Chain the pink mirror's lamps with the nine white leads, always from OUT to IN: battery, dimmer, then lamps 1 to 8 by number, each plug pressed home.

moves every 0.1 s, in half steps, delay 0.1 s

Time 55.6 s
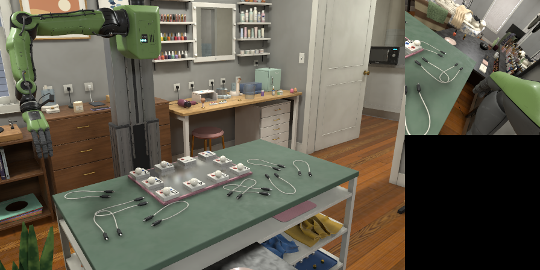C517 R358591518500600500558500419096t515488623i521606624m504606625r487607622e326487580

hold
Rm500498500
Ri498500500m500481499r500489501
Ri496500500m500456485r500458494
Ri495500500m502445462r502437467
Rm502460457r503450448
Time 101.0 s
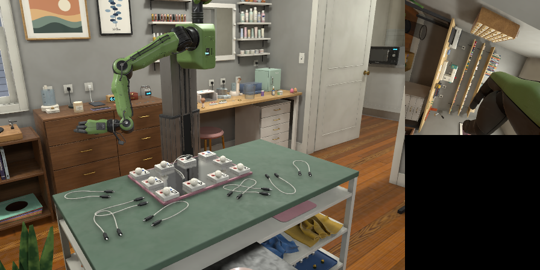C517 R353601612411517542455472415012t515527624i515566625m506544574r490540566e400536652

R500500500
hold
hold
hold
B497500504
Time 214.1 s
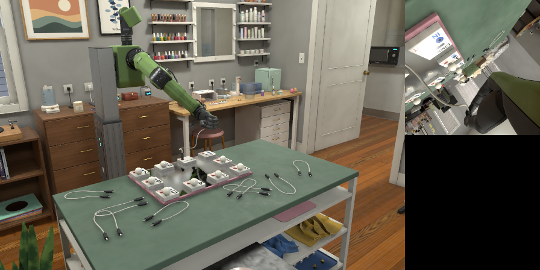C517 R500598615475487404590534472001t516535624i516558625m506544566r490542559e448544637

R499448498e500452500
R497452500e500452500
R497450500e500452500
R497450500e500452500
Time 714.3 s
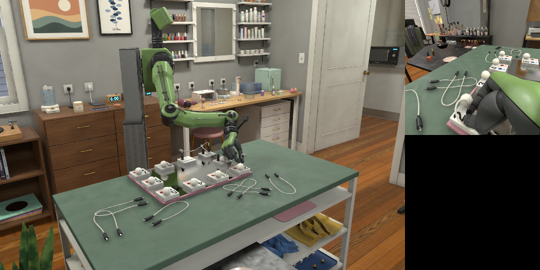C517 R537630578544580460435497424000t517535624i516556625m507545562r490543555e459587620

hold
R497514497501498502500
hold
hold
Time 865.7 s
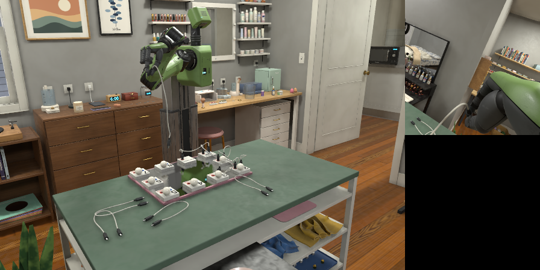C517 R447529566484587453434455439001t513534625i516556626m506544566r490542559e436547648

Rt501508497
hold
hold
hold
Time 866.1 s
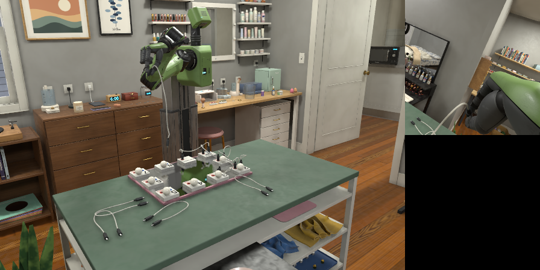C517 R447529566484587453434455439001t513534624i516556626m506544566r490542559e436547648

hold
hold
hold
hold
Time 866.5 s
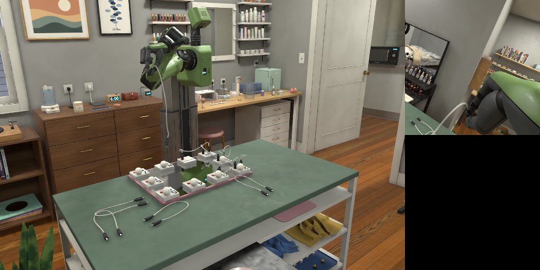C517 R447529566484587453434455439001t513534624i516556626m506544566r490542559e436547648

hold
hold
hold
hold
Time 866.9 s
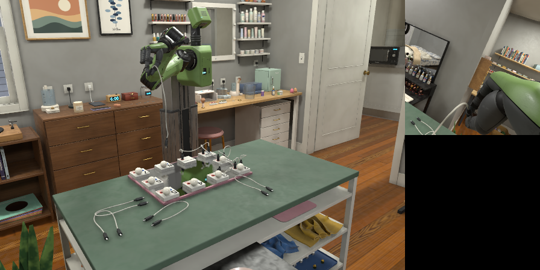C517 R447529566484587453434455439001t513534624i516556626m506544566r490542559e436547648

hold
hold
hold
hold
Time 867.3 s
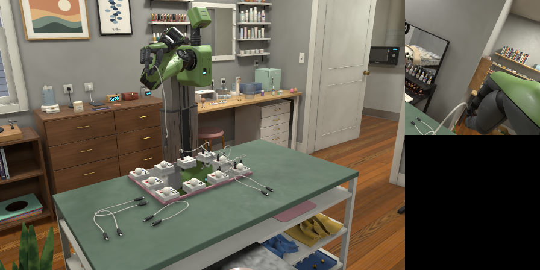C517 R447529566484587453434455439001t513534624i516556626m506544566r490542559e436547648

hold
hold
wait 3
R493506501503502503500
R483514501506502508500
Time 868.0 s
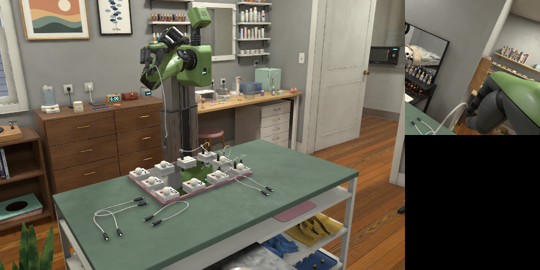C517 R447529566484587453434455439001t513534624i516556626m506544566r490542559e436547648

R474522500510504512500
R472530500514504514500
R474546500518504516500
R482564500521502516500
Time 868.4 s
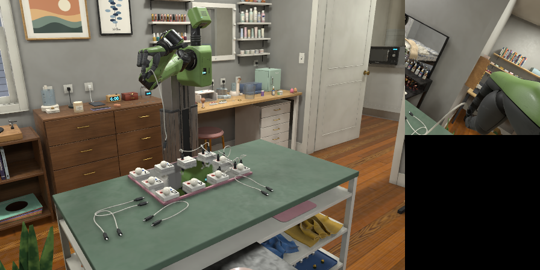C517 R442534566476589460436455438001t513534624i516556626m506544566r490542559e433547649

R494584499526500515500
R504600499527500511500
R521606501522498505500
R536602499517496499500
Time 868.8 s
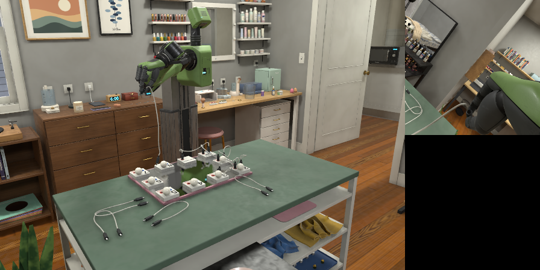C517 R439550567467591476440460431001t513534624i516556626m506544566r490542559e434552650

R553594498512494493500
R566586498507492486500
R579576495500492482500
R585570492496492477500
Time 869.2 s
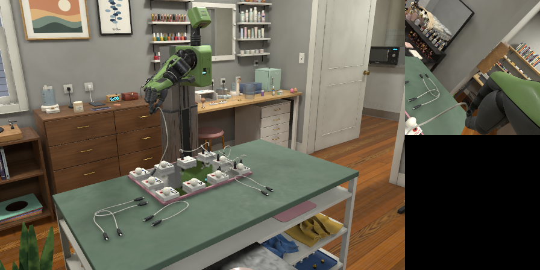C517 R449570566471594483441469425001t513534624i516556626m506544566r490542559e439561650

R588564490494492474500
R588562487491494471500
R588560484490494469500
R590560483489496468500t502508499i502491497
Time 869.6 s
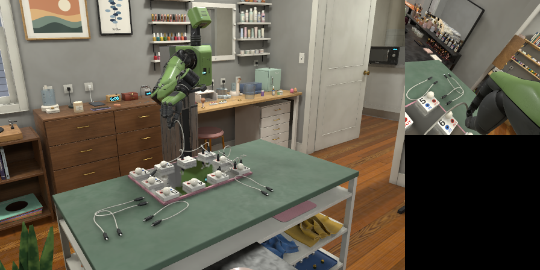C517 R467584564489597478440476424001t513534624i516556626m506544566r490542559e448569652

R589558478486496465500
R587558477485498463500t502509498i502490497
R585558477487498462500t502512497m500501499r500501499
R579562479487500462500t502513496i501489496m500501498r500501498
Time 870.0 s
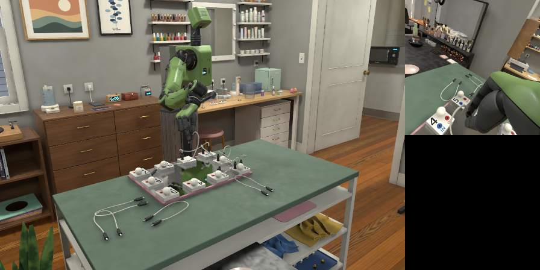C517 R486596559513594470437484424001t513534625i517555626m506544566r490542559e456576654

R568570482489500462500t502514496i501487495
R558578488492502465500t503514495i502486494m500500498
R542568494494502471500t503515495i503485494r500500499
R527552498496502480500t503514495
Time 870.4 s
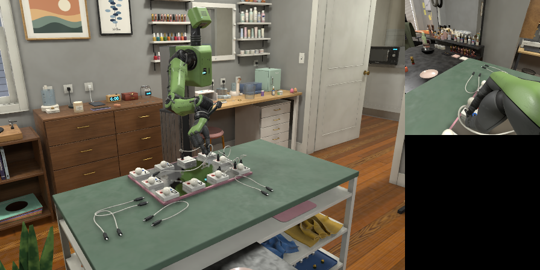C517 R501610555536585463434495425001t512535625i516555626m506545564r490543557e463581656

R513526500498502488500t503514496
R504508499t503510497i501490496
Rt503507499i500493498m500500501
Rt503508498m500500502r500500501
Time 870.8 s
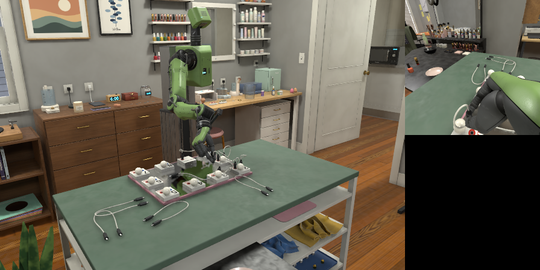C517 R505617555544581461433501426001t512534624i517555626m506545563r490543556e465583658

Rr500500502
Rm500500502
hold
R498502501498498501500
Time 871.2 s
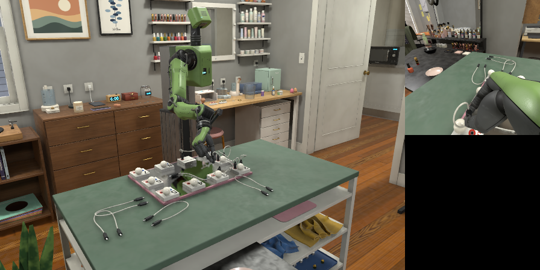C517 R505617555544581461433501426001t514534625i516556626m506545565r490543558e465583658

R498520501497490505500
R498538501494482508500
R498546501495484507500
R500540500497490503500
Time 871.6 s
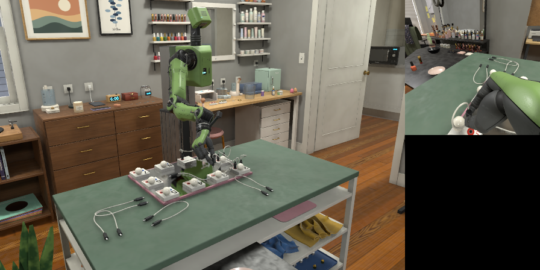C517 R505621555544581462438497422001t514534625i516556626m506545566r490543558e465584659

R500528500t500508498r500499501
R500520500500498500500
R500510500
hold
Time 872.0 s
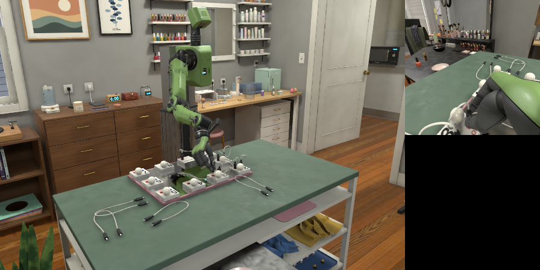C517 R505627555544581463441495419001t513534625i516556626m506545566r490542559e465586660

hold
hold
R501500502506506498500
R503500500510512497500
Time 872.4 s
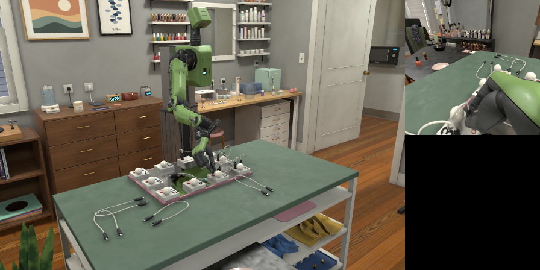C517 R505628555545582463441495419001t513534625i516556626m506545566r490542559e465585660

R503500500509510498500
hold
hold
hold
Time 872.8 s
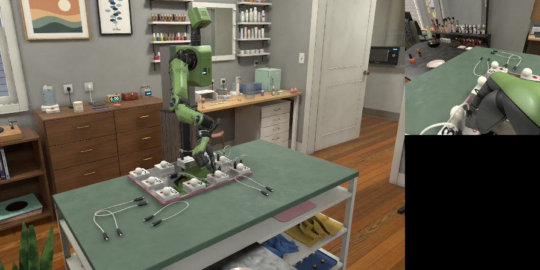C517 R505628555544583465437500422001t513534625i516556626m506545566r490542559e468584659

hold
R498502501
hold
R500504500500500500500
R500504500
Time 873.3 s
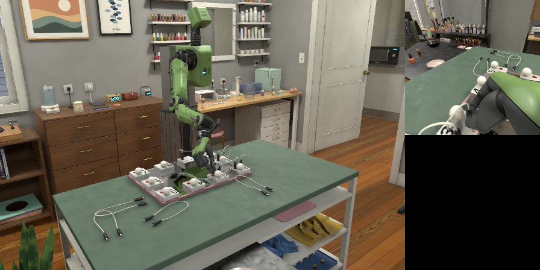C517 R505628555544583465437500422001t513534625i516556626m506545566r490542559e467584659

R500504500
R500504500
hold
hold
